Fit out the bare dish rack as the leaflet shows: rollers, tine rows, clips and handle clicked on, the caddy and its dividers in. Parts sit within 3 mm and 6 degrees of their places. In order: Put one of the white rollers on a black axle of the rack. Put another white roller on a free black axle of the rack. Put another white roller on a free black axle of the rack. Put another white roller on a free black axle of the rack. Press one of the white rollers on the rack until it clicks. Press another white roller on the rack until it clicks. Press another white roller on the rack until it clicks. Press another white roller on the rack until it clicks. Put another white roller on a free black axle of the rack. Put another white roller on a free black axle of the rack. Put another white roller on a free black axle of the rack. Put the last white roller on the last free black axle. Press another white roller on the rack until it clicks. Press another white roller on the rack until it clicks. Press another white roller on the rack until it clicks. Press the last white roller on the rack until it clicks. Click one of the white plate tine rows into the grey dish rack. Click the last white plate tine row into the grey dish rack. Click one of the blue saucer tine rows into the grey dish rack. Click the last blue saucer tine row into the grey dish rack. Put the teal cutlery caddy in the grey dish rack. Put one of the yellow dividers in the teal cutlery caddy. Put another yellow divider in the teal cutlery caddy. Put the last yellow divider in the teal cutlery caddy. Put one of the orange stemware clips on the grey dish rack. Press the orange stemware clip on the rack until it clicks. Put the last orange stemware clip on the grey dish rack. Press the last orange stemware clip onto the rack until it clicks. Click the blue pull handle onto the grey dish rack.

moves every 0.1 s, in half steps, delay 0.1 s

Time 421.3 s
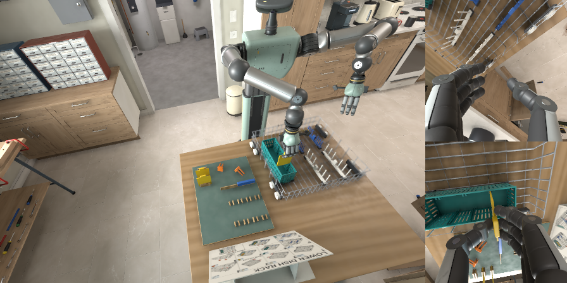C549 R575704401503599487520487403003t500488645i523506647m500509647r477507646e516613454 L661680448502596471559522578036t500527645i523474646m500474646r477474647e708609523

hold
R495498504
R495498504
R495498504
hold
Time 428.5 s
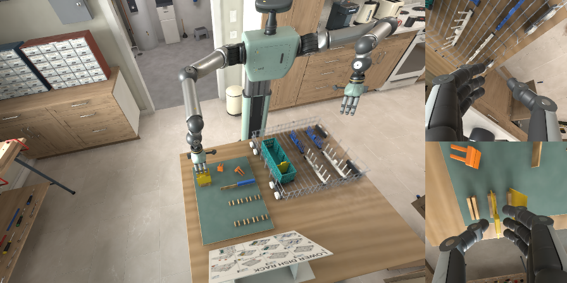C549 R460727398502600492517492402022t500479645i523519646m500519647r477519647e453626474 L661680448502596471559522578036t500527645i523474646m500474646r477474647e708609523

R501502504
hold
hold
R499496502t500503500i500497500m500496499r500497500
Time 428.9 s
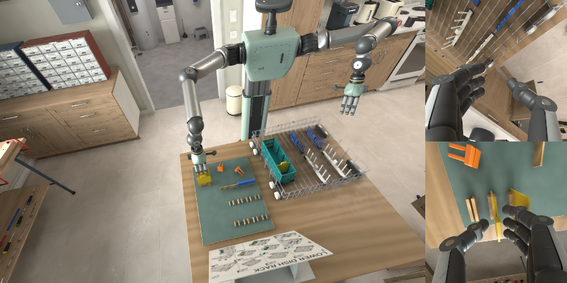C549 R460727398502600492517491402022t500479645i523519646m500519647r477519647e453626474 L661680448502596471559522578036t500527645i523474646m500474646r477474647e708609523

Rt500505500i500496500m500494499r500495500
Rt500505500i500496500m500494500r500495500
R501500502t500505500i500496500m500495500r500495500
Rt500505500i500496500m500495500r500495500
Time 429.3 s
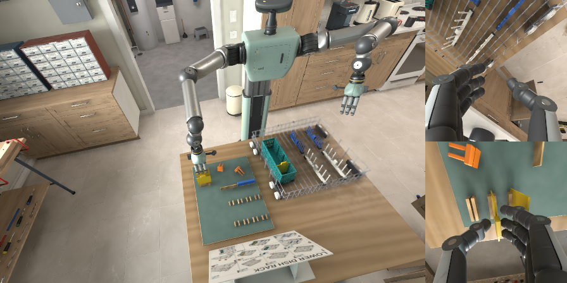C549 R460727398502600492517491402013t500483645i523515646m500514647r477514647e453626474 L661680448502596471559522578036t500527645i523474646m500474646r477474647e708609523

Rt500505500i500496500m500495500r500495500
Rt500505500i500495500m500495500r500495500
Rt500505500i500495500m500495500r500495500
Rt500500499i500495500m500500499r500495500
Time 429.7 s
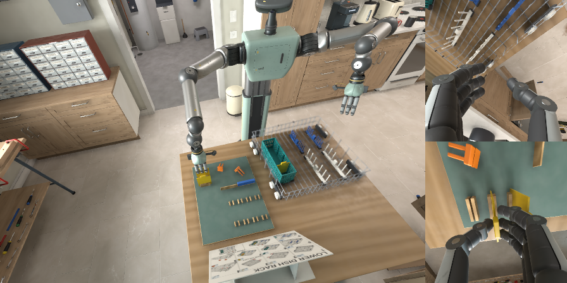C549 R460727398502600492517491402004t500488645i523509647m500510647r477509647e453626474 L661680448502596471559522578036t500527645i523474646m500474646r477474647e708609523

R501494504t500499499i500495500m500500499r500499499
R501478504t500504499i500500499m500497499r500498499
R501458502t500509497i500499499m500494499r500498499
R501432502t500513495i500498498m500493498r500495498
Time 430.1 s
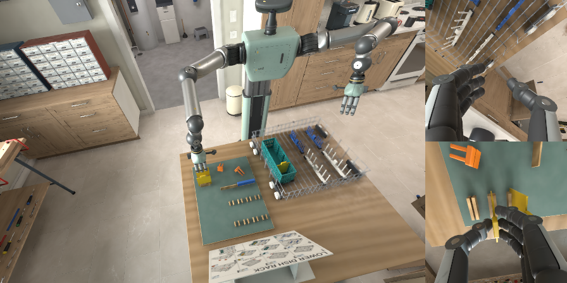C549 R460723398502600491517491402004t500488645i523508646m500509647r477507647e453624474 L661680448502596471559522578036t500527645i523474646m500474646r477474647e708609523

R501412504t500513495i500496498m500492497r500494498
R501398504t500511495i500495498
R501392502t500510496m500491496
R501406502
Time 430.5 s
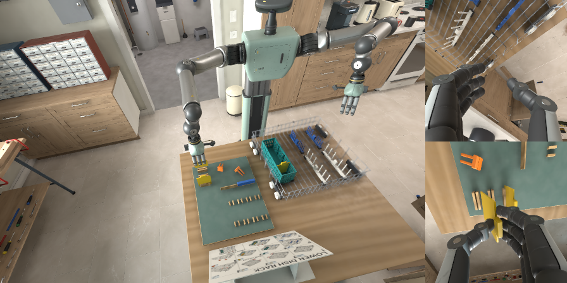C549 R460702398502600491517491402002t500490645i523508646m500509647r477507647e452615477 L661680448502596471559522578036t500527645i523474646m500474646r477474647e708609523

R501428502
R501460504
hold
hold
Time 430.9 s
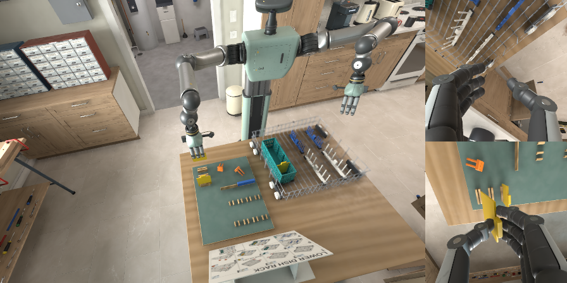C549 R460692398502600491517491402002t500490645i523508646m500509647r477507647e453611478 L661680448502596471559522578036t500527645i523474646m500474646r477474647e708609523

hold
R501498502
R505498503
R529498507498500499500e501494502
R557498511495498497500
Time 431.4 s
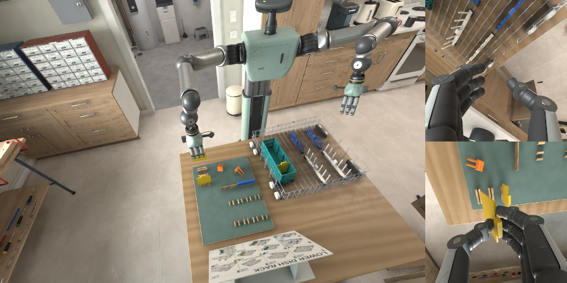C549 R461692398502600492517491402002t500490645i523508646m500509647r477507647e453611477 L661680448502596471559522578036t500527645i523474646m500474646r477474647e708609523

R584496519493498498500
R605498521493500496500
R614498523492500494500
R616498522494498493500e512496491
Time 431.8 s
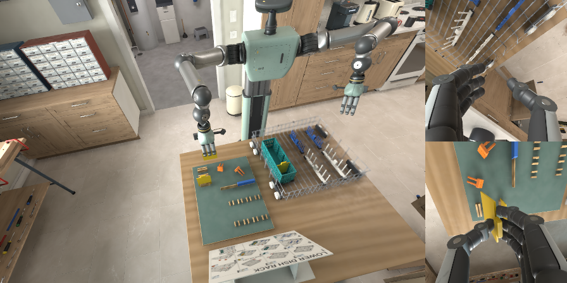C549 R478692401504599487518486403002t500490645i523508646m500509647r477507647e451611479 L661680448502596471559522578036t500527645i523474646m500474646r477474647e708609523

R615498520492498494500e519494485
R613498521492498494500e523498479
R615498520492498494500e529496476
R613498521492498494500m500490496
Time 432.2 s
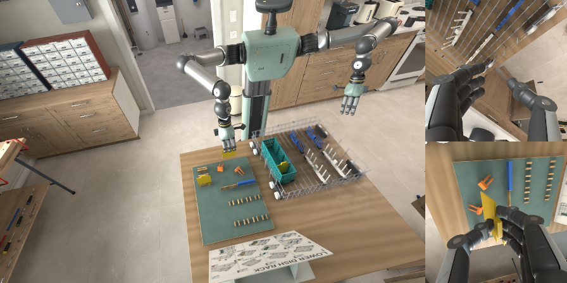C549 R506692405508598481518479404001t500490645i523508646m500509647r477507647e455610476 L661680448502596471559522578036t500527645i523474646m500474646r477474647e708609523

R616498522492498494500
R614500523492498494500
R615498520492498494500e553494465
R615498520492498494500e560494463
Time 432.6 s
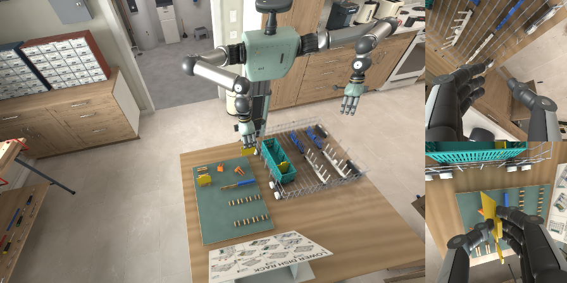C549 R532692409513596475518473406001t500490645i523507646m500509647r477506647e465609469 L661680448502596471559522578036t500527645i523474646m500474646r477474647e708609523

R613498521492498494500e565496464
R613500521492498494500e571500464
R609502520492498494500e574500467
R596510517492498494500 L499498502
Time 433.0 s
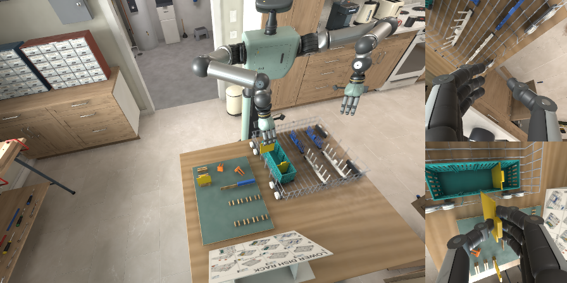C549 R557692413517594470518467407001t500490645i523507646m500509647r477506647e480609461 L661680448502596471559522578036t500527645i523474646m500474646r477474647e708609523

R561528512
R524544506
R501532502
hold
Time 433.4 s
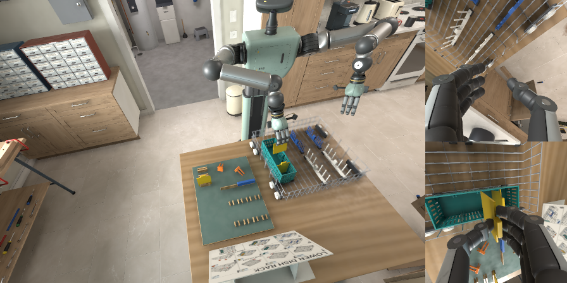C549 R569699415519593468518464408001t500490645i523507646m500509647r477506647e486613458 L661680448502596471559522578036t500527645i523474646m500474646r477474647e708609523

R495498504
Rt500509497i500496499m500489495
hold
hold
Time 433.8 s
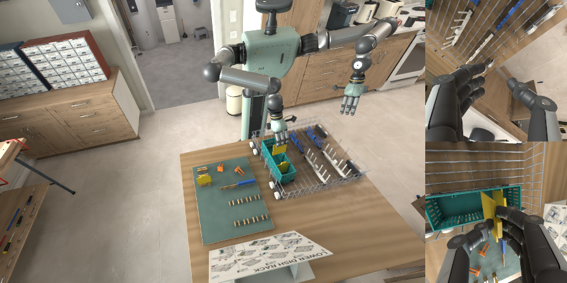C549 R569700415519593467518464409001t500489645i523507646m500509647r477506647e486613458 L661680448502596471559522578036t500527645i523474646m500474646r477474647e708609523

hold
R496498501
hold
hold
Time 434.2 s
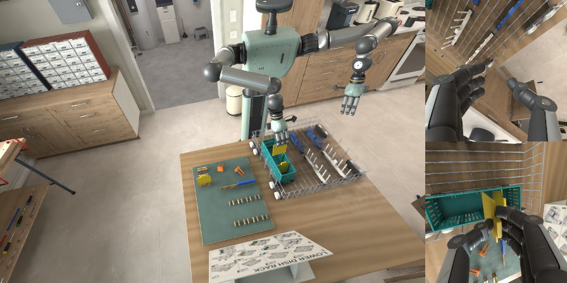C549 R569700415519593467518464409001t500489645i523507646m500509647r477506647e486613458 L661680448502596471559522578036t500527645i523474646m500474646r477474647e708609523

R497498503
hold
R497504503
R497516505501498498500
R497518505502498499500
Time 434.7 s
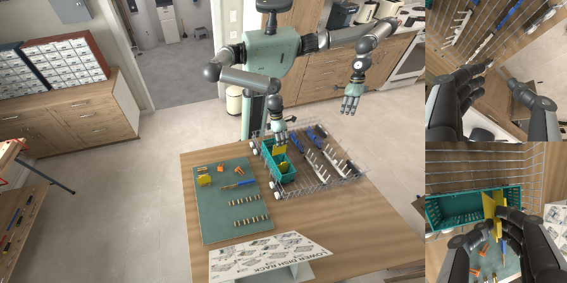C549 R569701415520593468519464408001t500489645i523507646m500508647r477506647e485614458 L661680448502596471559522578036t500527645i523474646m500474646r477474647e708609523

R497510503500498506500
R501504502497500511500
R510504506496500516500
R512504507496500516500
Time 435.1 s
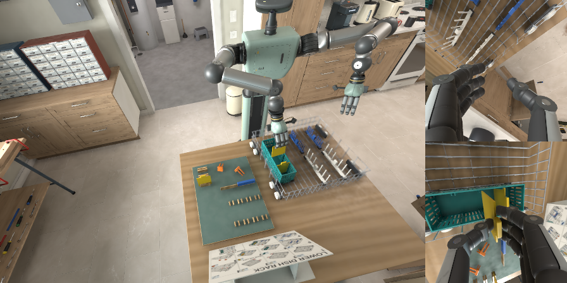C549 R569703415513593467522465409001t500489645i523507646m500508647r477506647e491614456 L661680448502596471559522578036t500527645i523474646m500474646r477474647e708609523

hold
R498498501499500502500
hold
hold
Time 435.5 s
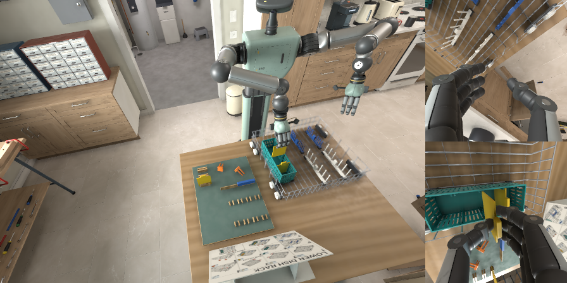C549 R570704416509594466523465409001t500489645i523507646m500508647r477506647e495613456 L661680448502596471559522578036t500527645i523474646m500474646r477474647e708609523

hold
Rr500497498
hold
R499498504
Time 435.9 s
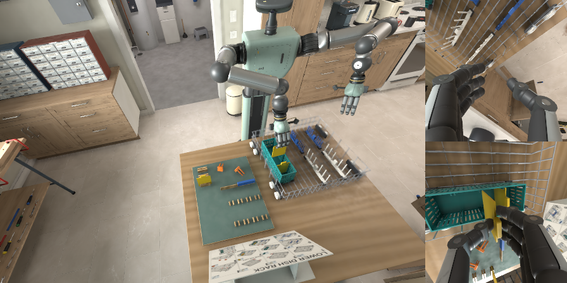C549 R570704416509593466523465409001t500489645i523507646m500508647r477506646e495613456 L661680448502596471559522578036t500527645i523474646m500474646r477474647e708609523

R499498504499500502500
R500498506499500504500e516490500
R499504504
R499510504
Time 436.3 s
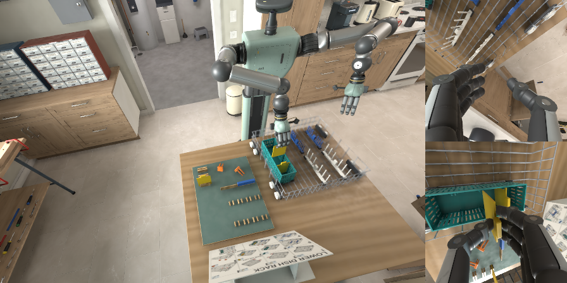C549 R571704416508594465524465410001t500489645i523507646m500508647r477507646e497612456 L661680448502596471559522578036t500527645i523474646m500474646r477474647e708609523

hold
hold
hold
hold
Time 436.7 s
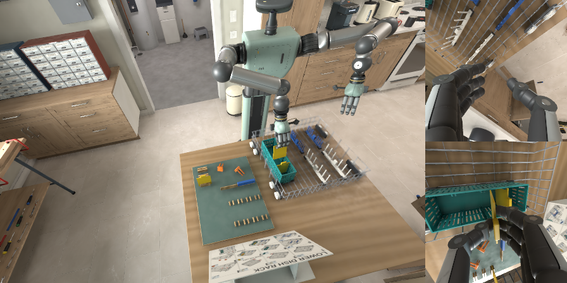C549 R570705416507594466524465410000t500490645i523507646m500506646r477506646e497612455 L661680448502596471559522578036t500527645i523474646m500474646r477474647e708609523

R498482501
R496466501501500496500
R491470498505500486500
R485486498507498481500
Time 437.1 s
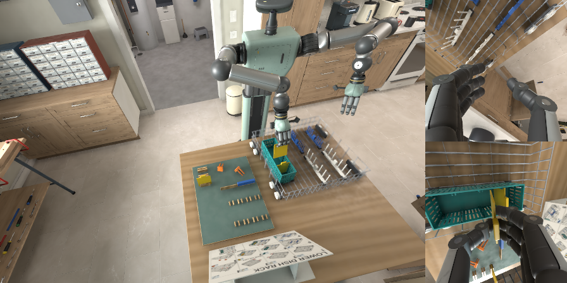C549 R570701416511594467522465409000t500491645i523507646m500506646r477506646e493611456 L661680448502596471559522578036t500527645i523474646m500474646r477474647e708609523

R487494497505498486500
R494498500
hold
hold
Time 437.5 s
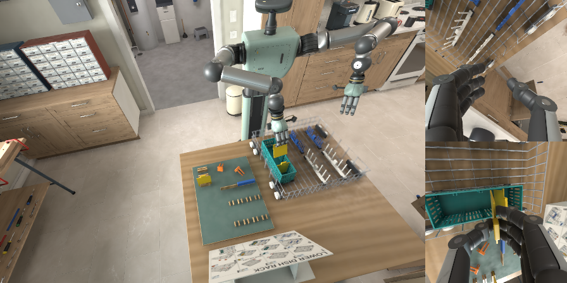C549 R569700415517593469521466409000t500490645i523507646m500506646r477506646e488613457 L661680448502596471559522578036t500527645i523474646m500474646r477474647e708609523

hold
hold
hold
R495500504
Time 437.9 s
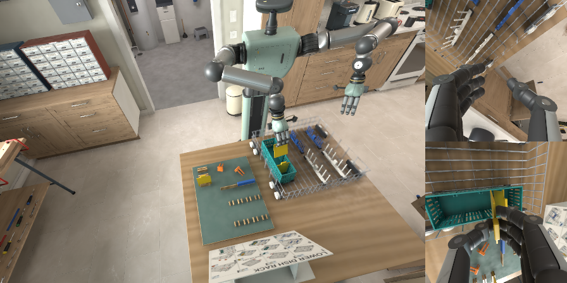C549 R569700415517593469521466409000t500490645i523507646m500506646r477506646e488613457 L661680448502596471559522578036t500527645i523474646m500474646r477474647e708609523

hold
hold
hold
R498498501515500500500
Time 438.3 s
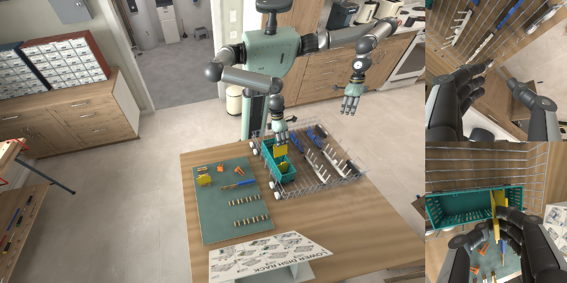C549 R569700415517593469521466409000t500490645i523507646m500506646r477506646e488613457 L661680448502596471559522578036t500527645i523474646m500474646r477474647e708609523

R497496497528500503500
R498496494530500504500t500509496i500496498m500492496r500497500
R501496496528498505500
R500498500518498504500
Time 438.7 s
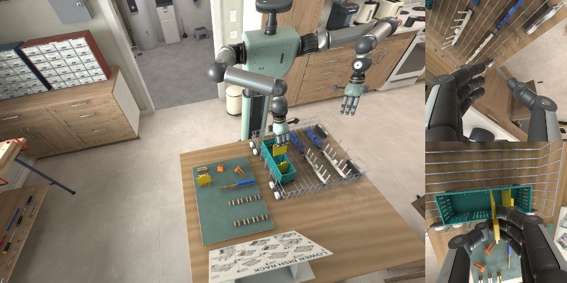C549 R569700415515598489522486404000t500490645i523507646m500506646r477507647e494613456 L661680448502596471559522578036t500527645i523474646m500474646r477474647e708609523

R499498502506500500500
hold
hold
R495510504499502502500
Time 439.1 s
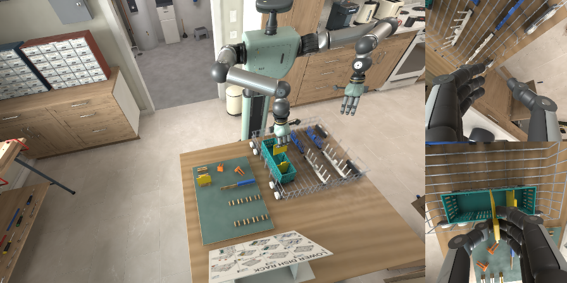C549 R569700415514599492523489403000t500490645i523507646m500506646r477507647e495613456 L661680448502596471559522578036t500527645i523474646m500474646r477474647e708609523

R493520504497504505500e514504496
R494518502496502507500e518498497
R496508501496500509500
R504504505496500516500
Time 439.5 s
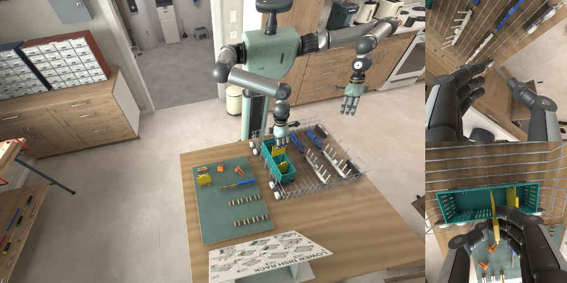C549 R568704415509599490522488403000t500490645i523506646m500506646r477507647e498613455 L661680448502596471559522578036t500527645i523474646m500474646r477474647e708609523

R510502506495500518500
R509500504497500511500r500495498
hold
hold
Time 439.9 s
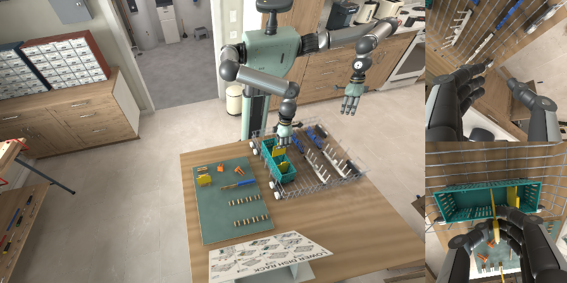C549 R570704415500599488523488403000t500490645i523506646m500506646r477507647e506612455 L662680448502596471559522578036t500527645i523474646m500474646r477474647e708609523

R495500504498500501500
hold
hold
hold
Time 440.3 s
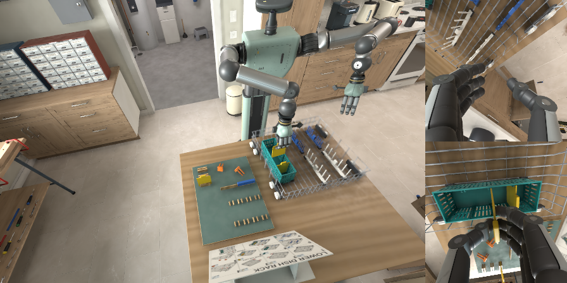C549 R570705415500599487523488403000t500490645i523506646m500506646r477507647e506612455 L661680448502596471559522578036t500527645i523474646m500474646r477474647e708609523

hold
R497498503
R495498505
hold
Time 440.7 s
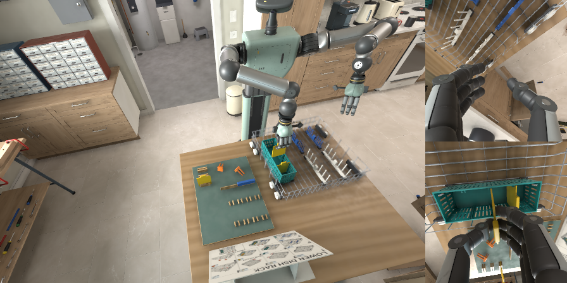C549 R570705416500599487523488403000t500490645i523506646m500506646r477507647e505612455 L661680448502596471559522578036t500527645i523474646m500474646r477474647e708609523

R497498505i500497499m500493497
hold
hold
hold
R499498504501500502500
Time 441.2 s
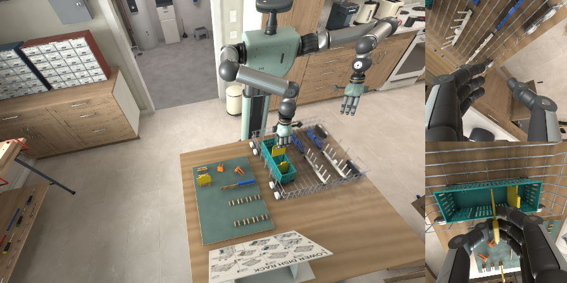C549 R570704416500599487523488403000t500490645i523507646m500506646r477507647e505612455 L661680448502596471559522578036t500527645i523474646m500474646r477474647e708609523

R502500506499500504500e523488502
R501506504e523488502
R499510502e515496500
R497508503e508500500
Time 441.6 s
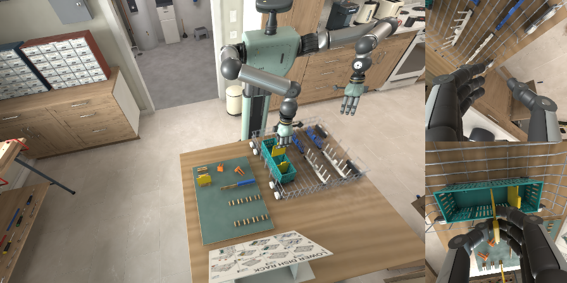C549 R570705416498599487523488403000t500490645i523507646m500506646r477507647e508610455 L661680448502596471559522578036t500527645i523474646m500474646r477474647e708609523

hold
hold
hold
R497500503r500494497
